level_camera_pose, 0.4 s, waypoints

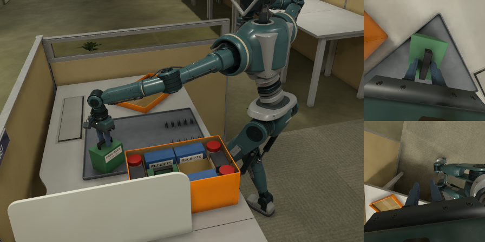R 345 630 1865, 0 100 1, 74 1 -67, 26. L -364 816 1152, -1 100 -1, -80 0 60, 32. Base. Camera 949, -2 53 85, 100 4 0
R586658716500600501574501433026 L409704538499600499420500560032 B500500500

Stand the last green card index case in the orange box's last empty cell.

L409704538499600499420500560017
